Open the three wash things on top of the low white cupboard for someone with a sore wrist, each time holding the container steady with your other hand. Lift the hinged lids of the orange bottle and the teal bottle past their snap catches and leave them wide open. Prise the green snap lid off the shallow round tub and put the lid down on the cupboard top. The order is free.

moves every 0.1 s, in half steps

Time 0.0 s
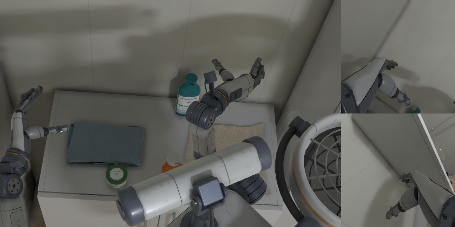C556 R571783482503524597600493499096t515488623i521606624m504606625r487607622l472604602e558839423 L450784440572514568561533428096t515512623i521394624m504394625r487393622l472396602e446821334

hold
R500504500 L500504500
R500514500e500514500 L500514500e500514500
R500528500e499528501 L500528500e500528500
R500540500e500540500 L500540500e500540500
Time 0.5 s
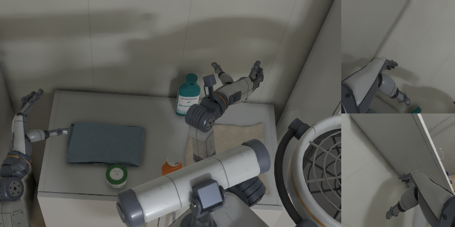C556 R571787482503524597600493499096t515488623i521606624m504606625r487607622l472604602e558842422 L450788440572514568561533428096t515512623i521394624m504394625r487393622l472396602e446824334

R500548500e504546493 L500548500e503546500
R500552500e504548490 L500552500e504546498
R500546500e501544496 L500546500e501544499
R500540500e499540501 L500540500e500540500
R500538500e500540503 L500538500e499540501
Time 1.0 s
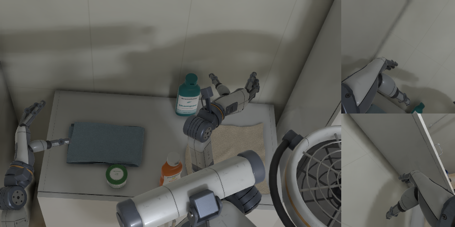C556 R571800482503524597600493499096t515488623i521606624m504606625r487607622l472604602e558855421 L450802440572514568561533428096t515512623i521394624m504394625r487393622l472396602e447836334

R500540500e499540501 L500540500e499540501
R500540500e499540501 L500540500e499540501
R500540500e500540500 L500540500e500540500
R500542500e500540500 L500540500e500540500
R500540500e500540500 L500540500e500540500
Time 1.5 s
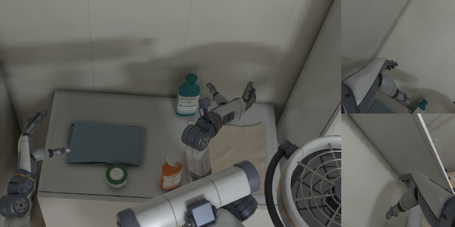C556 R571812482503524597600493499096t515488623i521606624m504606625r487607622l472604602e558866421 L450813440572514568561533428096t515512623i521394624m504394625r487393622l472396602e447847334

R500538500e499540501 L500540500e500540500
R500534500e497536506 L500536500e499538501
R500526500e493530516 L500526500e494532503
R500512500e495516512 L500510500
hold
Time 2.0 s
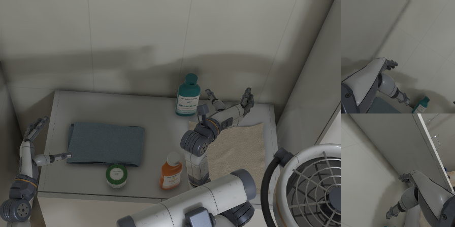C556 R571818482503524597600493499096t515488623i521606624m504606625r487607622l472604602e557874423 L450819440572514568561533428096t515512623i521394624m504394625r487393622l472396602e446856334

hold
hold
hold
hold
L501500501500500497500
L506496500501502493500
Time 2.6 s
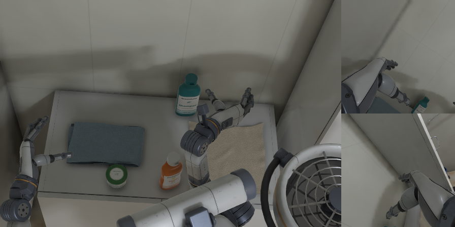C556 R571818482503524597600493499096t515488623i521606624m504606625r487607622l472604602e557874423 L450819440572513568561533428096t515512623i521394624m504394625r487393622l472396602e446856334

L511490500502506483500
L517482499503508473500e503504503
L523476499504510463500e504504501
L528470496504514452500e506508503
L531466496504518440500e509510505
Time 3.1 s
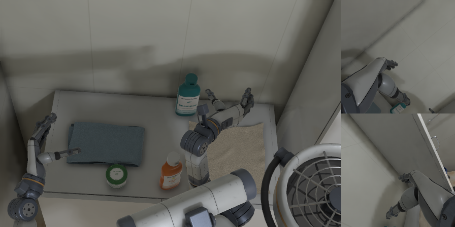C556 R571818482503524597600493499096t515488623i521606624m504606625r487607622l472604602e557874423 L456812439578485560562514423096t515512623i521394624m504394625r487393622l472396602e447857335

L530462495503522432500e509512505
L528460493503526423500e512512508
L522462494501530416500e514514508
L518464492498536408500e514514508
L512470492496540401500
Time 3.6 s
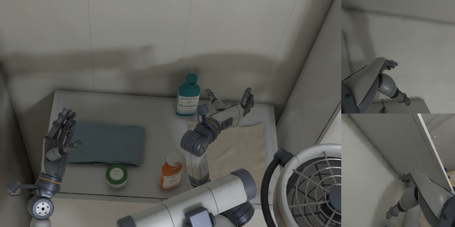C556 R571818482503524597600493499096t515488623i521606624m504606625r487607622l472604602e558874423 L462799436556428540532475409096t515512623i521394624m504394625r487393622l472396602e450861336

L507476496493544396500
L503486500491550393500
L503500506487554387500
L503514511485556387500
L508524515483558386500
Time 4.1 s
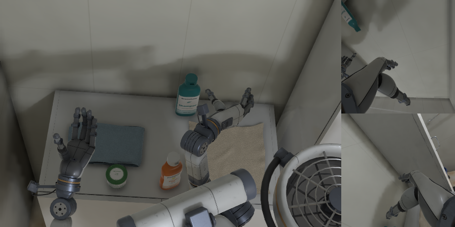C556 R571818482503524597600493499096t515488623i521606624m504606625r487607622l472604602e557874423 L460797437490408538462469413096t515512623i521394624m504394625r487393622l472396602e455865338

L516536521482558385500
L528546523479558382500
L539554523476560385500e520514505
L550556519475558389500e514510502
L561556516475554395500e517512505
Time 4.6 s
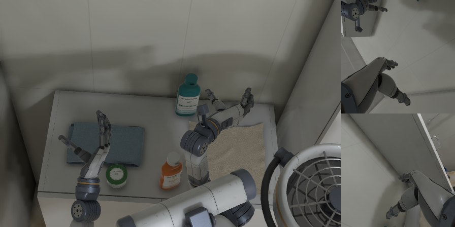C556 R571818482503524597600493499096t515488623i521606624m504606625r487607622l472604602e557874423 L467812444443462573418528450096t515512623i521394624m504394625r487393622l472396602e461870340

L571556512474552399500e520512505
L575550504471548405500e519510504
L578544499470544412500e519510504
L579540494472540419500e516510504
L575534490472536427500e514508502
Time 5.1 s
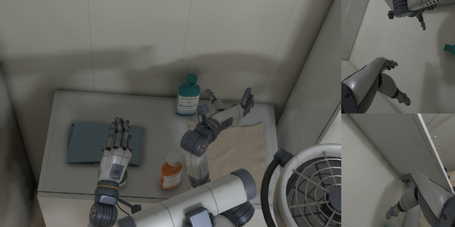C556 R571818482503524597600493499096t515488623i521606624m504606625r487607622l472604602e558874423 L491829445480529594454582465096t515512623i521394624m504394625r487393622l472396602e467873342

L567526486474532437500e511506502
L562520484475526447500e510506501
L553516484479522455500e509504503
L543512486482518464500e507504501
L532508489486514474500
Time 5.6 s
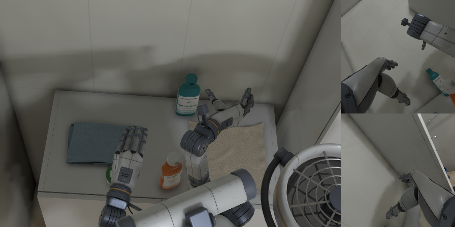C556 R571818482503524597600493499096t515488623i521606624m504606625r487607622l472604602e557874423 L507834441517548586484587454096t515512623i521394624m504394625r487393622l472396602e470874342

L521504492491510483500
L508502497496504493500
hold
L500500500500500500500
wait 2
R489502520493502499500t500503501i500498501m500499500r500498500l500498501
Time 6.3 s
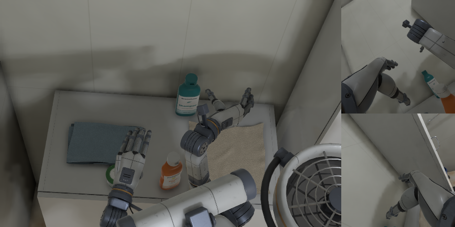C556 R571818482503524597600493499096t515488623i521606624m504606625r487607622l472604602e557874423 L509835440522550584487587452096t515512623i521394624m504394625r487393622l472396602e471875342

R482504540484502496500t500511503i500494502m500497501r500495500l500496502
R479512552480492495500t500504501i500496501m500495500l500497502
R482522552479478497500t500506501i500495501m500497500r500495500l500497502
R485526549480470498500t500518502i500490502m500495500e510496510
R487526540483466498500t500502500i500502499m500496500r500496500l500497501
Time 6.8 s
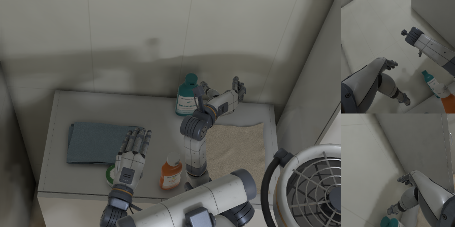C556 R565823494492540591599491513083t515500626i521593628m504601626r488600622l472600605e555871428 L509835440522550584487587452096t515512623i521394624m504394625r487393622l472396602e471875342

R490526534486466498500t500497499i500506498m500496500
R491524533487466499500t500493498i500509497m500496500r500497500l500498501
R493524531487466499500t500498499i500506498
R493524531486464498500t500502500i500499498m500496500r500497500l500497501
R493526529486464498500t500510501i500503499m500498500r500498500l500498501
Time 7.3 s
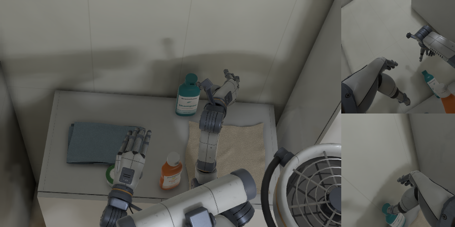C556 R562830503464552578589493545082t515499625i521595627m504595626r488596622l472596607e559871429 L509835440522550584487587452096t515512623i521394624m504394625r487393622l472396602e470875342

R493522529489466498500t500503500i500505499m500497500r500497500l500499501e526496510
R493522529489466498500i500500499l500498501
R493524529487464496500t500499499i500492499m500497500r500497500
R491522524487466496500t500508500i500497500
R492518520489472498500t500502500i500500499m500497500r500497500l501498501
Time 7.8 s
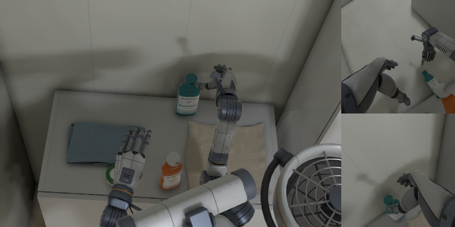C556 R559837510444561556569497572072t515504625i521592626m504591626r488592622l472593608e565868433 L509835440522550584487587452096t515512623i521394624m504394625r487393622l472396602e470875342

R493514516491480497500t500503500i500498500m500499500
R495510512494484497500t500511499i500491500m500496499
R497504506t500499500i501500500m500499500
R499502501t500495500i500499500
hold
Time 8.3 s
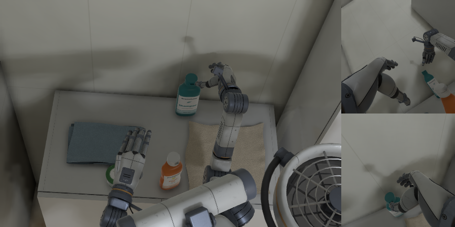C556 R557839512439564546560500580064t515510625i521589626m504588625r488590622l473592608e567866435 L509835440522550584487587452096t515512623i521394624m504394625r487393622l472396602e471875342

Ri500499500
R499504501t500501500i500498500m500498500r500498500l500498501
R489522509t500504500i500499500m500499500
R475542518t500503500i500497500m500497500r500497500l500497501
R466556525t500503500i500499500m500499500
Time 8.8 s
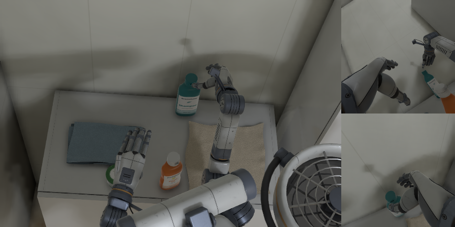C556 R555844514439564546560500580065t515507625i521588626m504588626r488588622l473589609e565868433 L509835440522550584487587452096t515512623i521394624m504394625r487393622l472396602e471875342

R463560528t500508500i500495500m500496500r500498500
R468548525t500502500i500500499m500499500
R478534518500500500500t500509499i500495499m500496499
R489516509t500496500i500501500m500501500l499501499
Rm500501500
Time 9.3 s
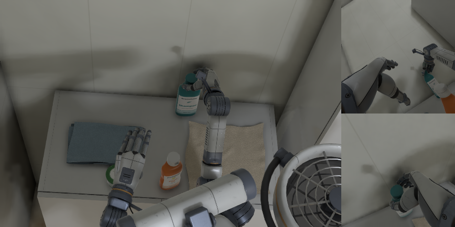C556 R548855520439564546560500580054t515514624i521583625m504584625r488586622l473588609e562871428 L509835440522550584487587452096t515512623i521394624m504394625r487393622l472396602e471875342

R500500500t500494500l500499500
Rt500506500i500493500m500494500r500494500l500493500
Rt500511500i500488500m500488500r500488500l500486500
Rt500511500i500488500m500488500r500488500
Rt500510500i500488500m500488500r500488500l500488500
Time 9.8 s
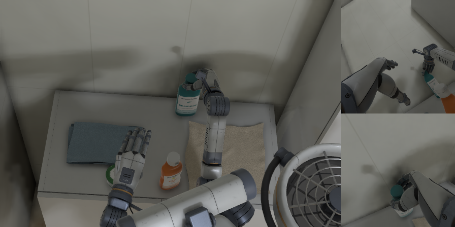C556 R548855520439564546560500580042t515518625i521575626m504575625r488576622l472576609e562871428 L509835440522550584487587452096t515512623i521394624m504394625r487393622l472396602e471875342

Rt500510500i500489500m500488500r500488500l500494500
Rt500498500i500497500m500500499r500495500l501494500
Rt500507498i500498499m500499499r500499500
Rt501517495i500496498m500499498r500499499
Rt501523494i500492497m500495498l500499500
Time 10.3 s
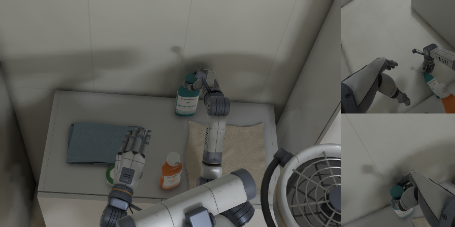C556 R548855520439564546560500580035t515521624i521570625m504572625r488569622l473568609e562871428 L509835440522550584487587452096t515512623i521394624m504394625r487393622l472396602e470875342

Rt501520495i500491498m500494498
Rt501520495i500489497m500492498l500498500
Rt500516496i499491498
Rt500513498i499492499m500494499r500498500
R500498500
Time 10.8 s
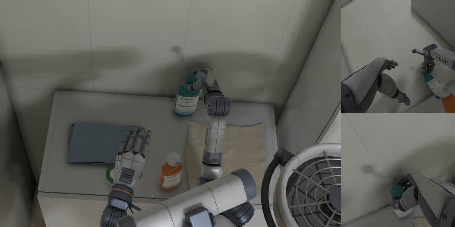C556 R548855520439564546560500580034t516522624i521569625m504571625r488569622l473566609e562871428 L509835440522550584487587452096t515512623i521394624m504394625r487393622l472396602e470875342

R494494495500502500500
R488488489500506500500t500515497
R480488481500512500500
R475494477500514500500t501517496i500492498r500498499
R481502482500510500500t501519496i500491498m501493498e492510485
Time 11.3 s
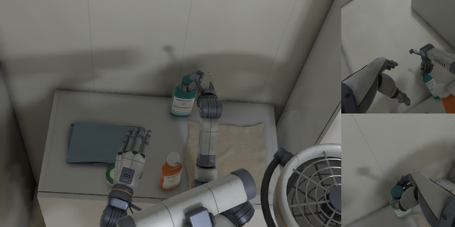C556 R544854516442564550566500575034t515521624i521569626m504571626r487568622l473566609e558872426 L509835440522550584487587452096t515512623i521394624m504394625r487393622l472396602e471875342

R490508490500506500500t502521495i500490497e508510488
R497506494e510506493
Re504502496
R500502500500500500500m500492498r500499500
hold
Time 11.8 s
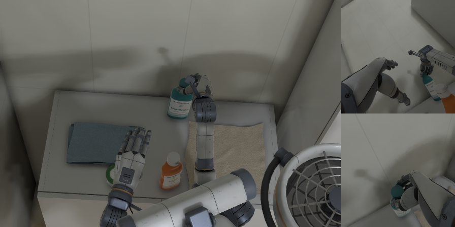C556 R543855515444564552568500573034t515522624i521569625m504571626r487568621l473566609e559873425 L509835440522550584487587452096t515512623i521394624m504394625r487393622l472396602e471875342

hold
Rt500515496i500493498m500494498
R500502500t500505499i500498499m500498499
Rt500499500i500501500m500501500r500501500l500501500
Rt500497500i500503500m500503500r500504500l500504500
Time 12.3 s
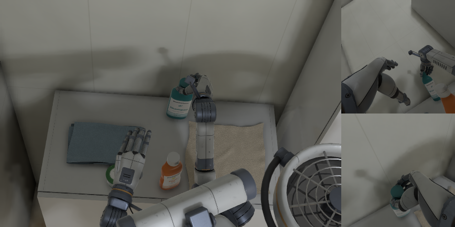C556 R543855515444564552568500573036t516520624i521570625m504572626r488568621l473566609e559873425 L509835440522550584487587452096t515512623i521394624m504394625r487393622l472396602e471875342

Rt500495500i500505500m500505500r500506500l500506500
Rt499484500i500518500m500516500r500517500l499521500
Rt499486500i500516500m500514500l500518501
Rt500492500i500510500m500509500r500512500l501512500
Rl501503500
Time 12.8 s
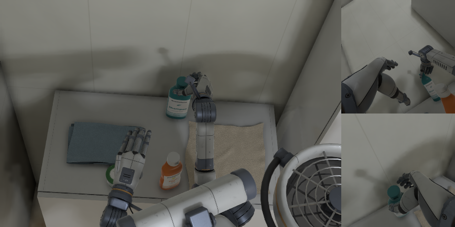C556 R543855515444564552568500573067t515505625i521587625m504587626r487586621l472588610e559873424 L509835440522550584487587452096t515512623i521394624m504394625r487393622l472396602e471875342

Rt500501500l500502499
R503498497
R516494485
R533490473500498500500
R539490470501496501500
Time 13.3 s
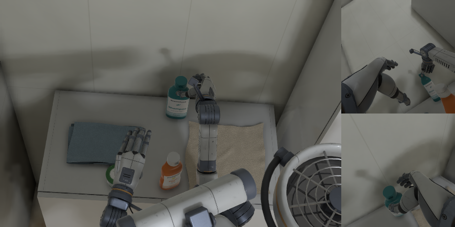C556 R545854513444564552568500573066t515506625i521587625m504587626r487587622l473586610e561874423 L509835440522550584487587452096t515512623i521394624m504394625r487393622l472396602e471875342

R536496473503494503500r500501500
R528506485506488505500
R520514494509482508500t500499500i500501500l499504499
R516518501510474510500
R514522502512470511500m500501500
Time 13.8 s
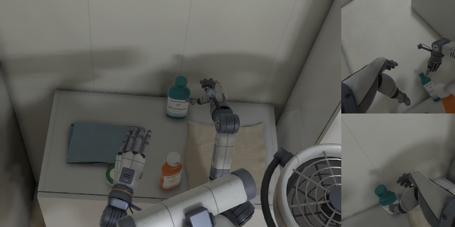C556 R553856508433558547557498582067t515506625i521588625m504587626r487588622l472589609e568877418 L509835440522550584487587452096t515512623i521394624m504394625r487393622l472396602e471875342

R514520505513468512500l500502499
R514520505513468512500i500501500r500501500
R514520505513468512500
R513520507513468512500t500499500m500501500
R510520510513468512500l499504499
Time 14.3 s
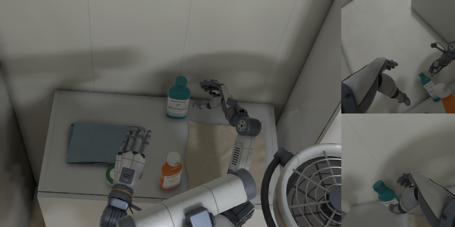C556 R556861509416545531531492595068t515505625i521589625m504588626r487589622l473587610e578878415 L509835440522550584487587452096t515512623i521394624m504394625r487393622l472396602e470875342

R509518511513470512500r500501500
R507516510512472511500
R506514511510474510500
R503512511509480508500
R503508508506486505500
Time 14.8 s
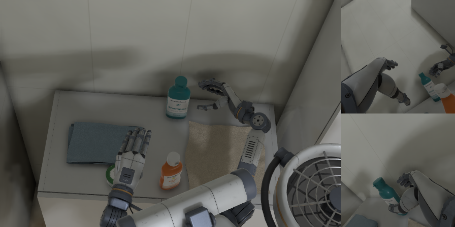C556 R558865511407534513508484598069t515505625i521589625m504589626r487590622l472591609e583874421 L509835440522550584487587452096t515512623i521394624m504394625r487393622l472396602e471875342

R502504504503492503500
hold
hold
R481504509500504500500r500498500l500498500
R461510518500508500500t500505500i500497500m500498499
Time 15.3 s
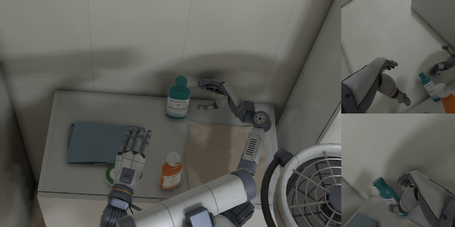C556 R557866512406532511505482598069t515505625i521589625m504589626r487589622l472590609e582873423 L509835440522550584487587452096t515512623i521394624m504394625r487393622l472396602e471875342

R444518519t500502500i500498500m500498500r500498500l500499500
R437522515t500506500i500496500r500496500l500497500
R438524511501498499500t500502500i500497500m500496500
R442522509501496499500t500505500i500497500m500498500r500495500l500495500
R446522505500496500500t500503500i500496500m500496500
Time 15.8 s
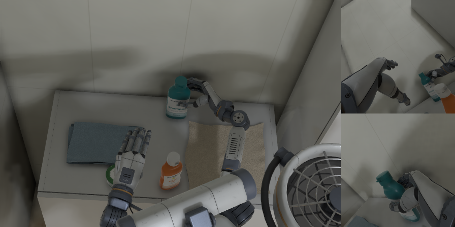C556 R541871516406533512506482598059t515510625i521584625m504585625r487584622l472585609e574874424 L509835440522550584487587452096t515512623i521394624m504394625r487393622l472396602e471875342

R449520505500494500500t500504500i500497500m500499500r500495500l500496500
R455518504500494500500t500511499i500494500m500496500
R465514506500494500500t500501500i500499500m500499500
R480508504t500508499i500494500m500496500
Rt500497500i500499500
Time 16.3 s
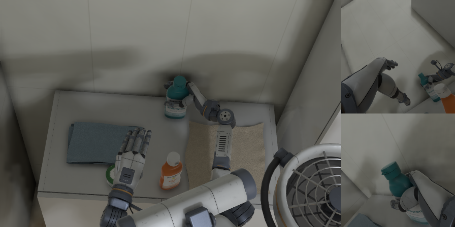C556 R530875518406532507501482598048t515517624i521579625m504582625r487579622l472581609e569873426 L509835440522550584487587452096t515512623i521394624m504394625r487393622l472396602e471875342

Ri499500500
Rt500503500i500495500m500495500r500495500l500494500
Rt500504500i500495500m500495500
Ri500495500m500495500r500495500l500494500
R500500500t500503500i500495500m500495500r500495500l500494500
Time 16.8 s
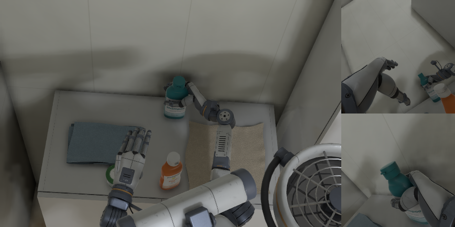C556 R530875518406533507501482598039t515520624i521573625m504575625r487575622l472576609e569873425 L509835440522550584487587452096t515512623i521394624m504394625r487393622l472396602e471875342

Rt500503500i500495500m500495500r500495500l500494500
Rt500503500i500495500m500495500r500495500l500494500
Rt500504500i500495500m500495500r500495500l500495500
Rt500499500i500495500m500495500r500495500l500495500
Ri500494500m500495500r500495500l500495500
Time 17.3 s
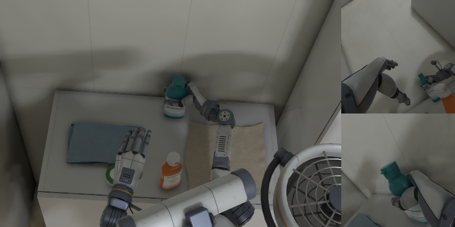C556 R530875517406533507501482598027t515524624i521565626m504567625r487567622l472567609e569873425 L509835440522550584487587452096t515512623i521394624m504394625r487393622l472396602e471875342

Ri500494500m500495500r500495500l500495500
Ri500499500m500495500r500495500l500495500
Rm500494500r500495500l501495500
Rm500494500r500499500l501500500
Rm500494500r500501500
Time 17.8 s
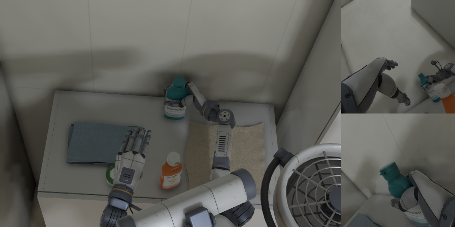C556 R530875518406532507501482598026t515519624i521562626m504559626r487561622l472561609e569873425 L509835440522550584487587452096t515512623i521394624m504394625r487393622l472396602e471875342

Rt500507499i500497499m500499499r500499499l500499500
Rt500516497i500493498m500498498r500498499l500499500
Rt501523495i500489497m501495497r500497499
Rt501522495i499490497m501493497l501498500
Ri499490497m501492497r501497499
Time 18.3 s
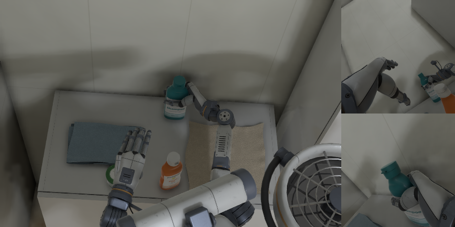C556 R530875517406532507501482598020t516524624i521559625m504559626r487561622l473561609e569873425 L509835440522550584487587452096t515512623i521394624m504394625r487393622l472396602e471875342

hold
Rl500497499
Rt500521495
hold
R500498500 L501500501t500499500r500502500l500501501
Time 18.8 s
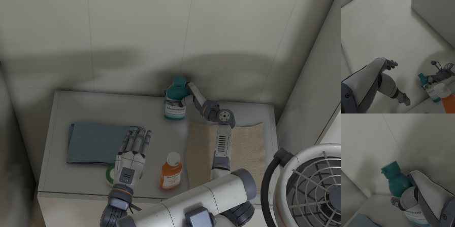C556 R530875517406532507501482598020t517524624i521559625m504558626r488561621l472560609e569873425 L509835440522550584487587452096t515512623i521394624m504394625r487393622l472396602e471875342

R498484493 L509502514t500493502i500503501m500502500
R497466483 L518506528t500496501i500504501m500505500r500505500l500503502
R492458462500502500500t499521495l502498500 L527506536t500497501i500504501m500505500r500504500
R485462437500504500500 L533508541t500492501i500504501m500501500r500506500l500504502
R480476419499508499500e503536423 L534508548t500476503i500511503m500504501l500504502
